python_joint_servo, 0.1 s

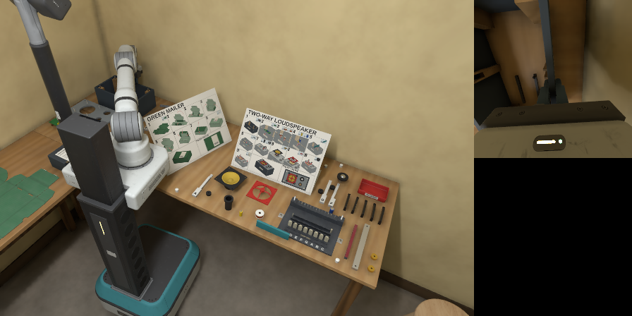R joints -35 75 39 1 65 -49, 680 432 894, 1 3 -100, 99 -12 0, 10. Torso joints 599. Base. Camera -787 -756 2012, 69 24 -68, 37 -93 5
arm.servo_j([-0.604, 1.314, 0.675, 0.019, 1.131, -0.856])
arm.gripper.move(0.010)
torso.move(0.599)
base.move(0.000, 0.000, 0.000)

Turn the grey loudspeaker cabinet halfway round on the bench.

arm.servo_j([-0.611, 1.333, 0.642, -0.001, 1.167, -0.859])
arm.gripper.move(0.030)
